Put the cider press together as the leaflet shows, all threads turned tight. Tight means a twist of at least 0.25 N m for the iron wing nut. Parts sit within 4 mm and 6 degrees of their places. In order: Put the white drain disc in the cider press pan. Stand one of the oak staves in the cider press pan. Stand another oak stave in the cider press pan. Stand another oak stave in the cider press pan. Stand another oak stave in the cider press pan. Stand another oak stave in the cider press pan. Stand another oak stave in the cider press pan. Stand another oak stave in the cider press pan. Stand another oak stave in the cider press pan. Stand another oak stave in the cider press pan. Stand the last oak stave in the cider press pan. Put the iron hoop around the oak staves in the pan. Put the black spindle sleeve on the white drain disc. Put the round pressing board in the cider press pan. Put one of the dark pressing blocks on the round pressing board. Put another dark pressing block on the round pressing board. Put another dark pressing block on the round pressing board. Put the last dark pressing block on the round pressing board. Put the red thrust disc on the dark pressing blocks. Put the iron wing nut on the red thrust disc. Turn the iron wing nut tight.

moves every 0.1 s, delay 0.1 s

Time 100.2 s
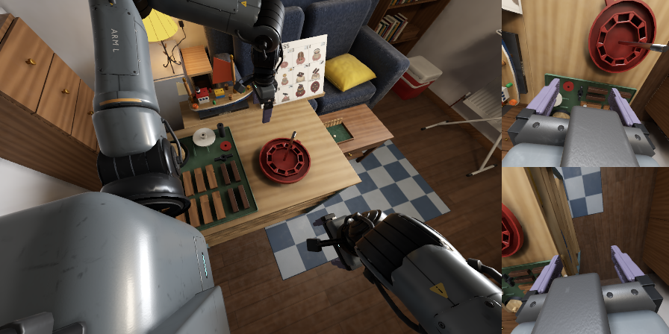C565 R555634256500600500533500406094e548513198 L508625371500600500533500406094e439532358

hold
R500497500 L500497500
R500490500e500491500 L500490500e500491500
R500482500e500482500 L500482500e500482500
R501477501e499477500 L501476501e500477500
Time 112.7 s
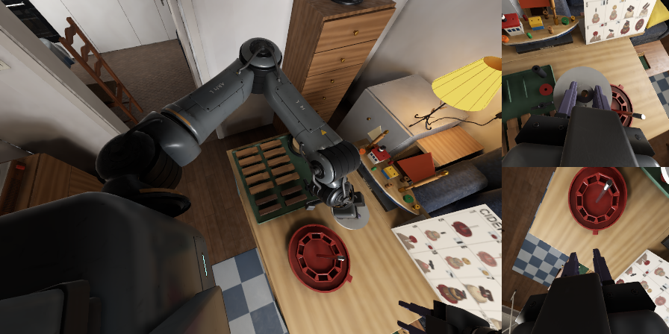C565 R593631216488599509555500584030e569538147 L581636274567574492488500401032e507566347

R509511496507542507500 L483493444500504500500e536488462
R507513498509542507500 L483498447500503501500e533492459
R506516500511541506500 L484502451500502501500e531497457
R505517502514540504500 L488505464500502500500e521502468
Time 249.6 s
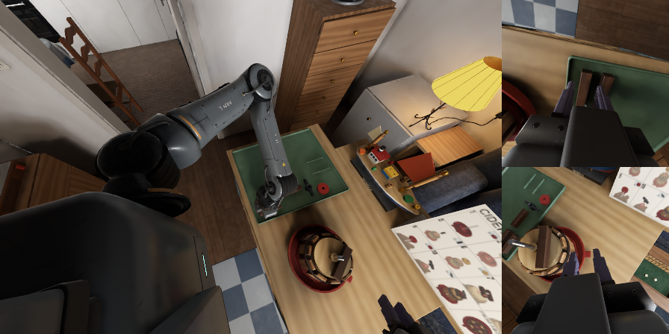C565 R598649219525579556591500459030e558570112 L515696290500600500465500594040e501586350

L501523501500501500460
L501513501
L500504500
hold
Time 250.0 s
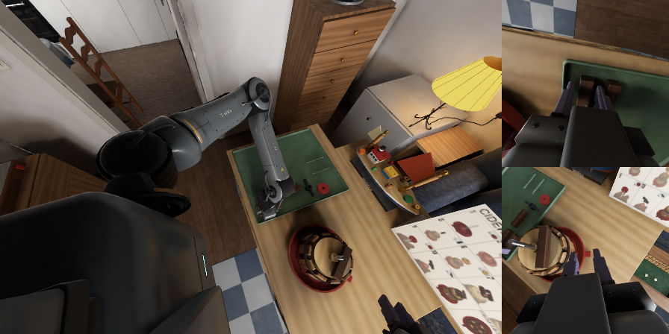C565 R598649219525579556591500459030e558570112 L515704291500600500466500594040e499592350

hold
L500500500
L500498500
L500487500
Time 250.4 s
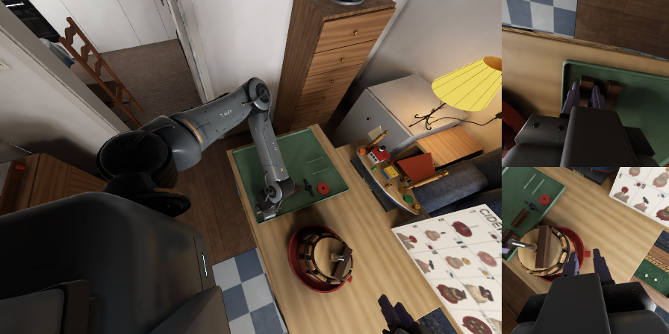C565 R598649219525579556591500459030e558570112 L515704291500600500466500594023e499591350

L501472498500499500500
L507458494500496499500
L513450487500492500500
L518449480500487501500e522472488
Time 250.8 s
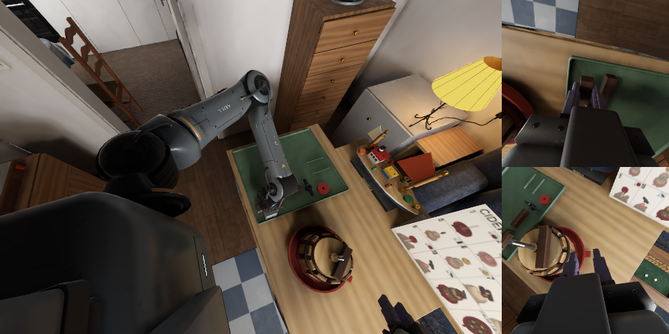C565 R598649219525579556591500459030e558570112 L517690289501600500462500592023e501583351

L523451474500484500500e527473481
L526452471500482500500e531463475
L526453470500482501500e530457470
L527455469500482501500e526453468
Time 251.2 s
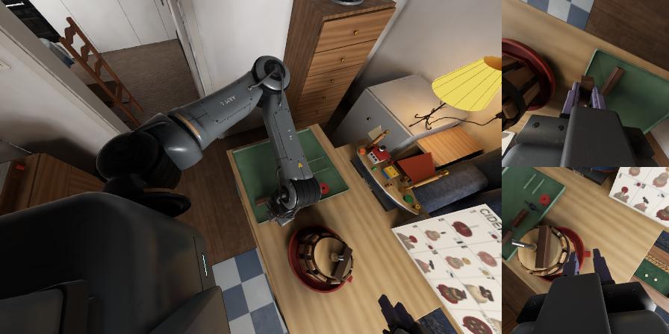C565 R598649219525579556591500459030e558570112 L527668277500600500440500580023e514567341

L529459467500483500500e522458467
L533467463500486500500e521462461
L537477459500488500500e522475456
L539488457500491500500e522492456
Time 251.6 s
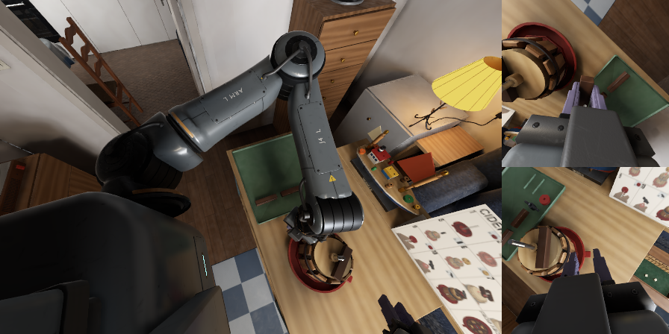C565 R598649219525579556591500459030e558570112 L541652262500600500423500564023e524551324

L539497457500494500500e521502455
L532506464500497499500
L524513472500498499500
L513520485
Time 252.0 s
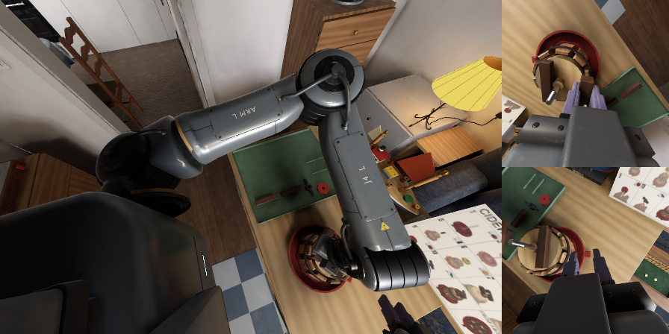C565 R598649219525579556591500459030e558570112 L556651246500600501418499558023e532554306

L505522495
L502515500
hold
hold
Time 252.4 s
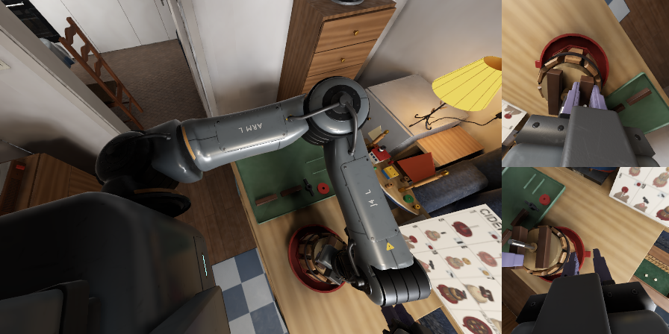C565 R598649219525579556591500459030e558570112 L559659243500600501418499557023e533558304

hold
hold
L502507500499499500500
L504513500499499500510
L503510501500500500509
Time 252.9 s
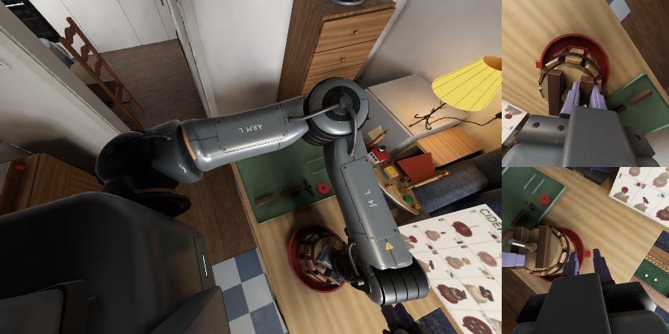C565 R598649219525579556591500459030e558570112 L560661243500600500417500556023e534561304

hold
L501500500
hold
hold
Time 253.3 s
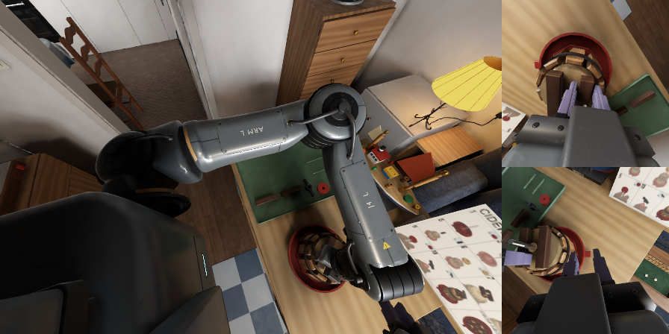C565 R598649219525579556591500459030e558570112 L560662243500600500418500557032e534561304

L499498500
L500487500
L500474500
L500462500e495475504
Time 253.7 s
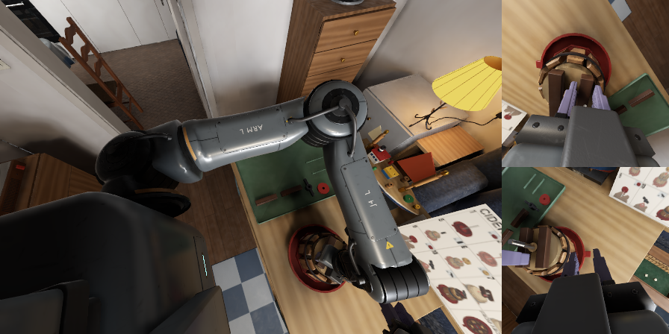C565 R598649219525579556591500459030e558570112 L560657243500600500417500556032e533558305

L499457501e493471506
L499463509500502500500e491473510
L496476518500504500500e487471515
L492489533500508501500e484477526
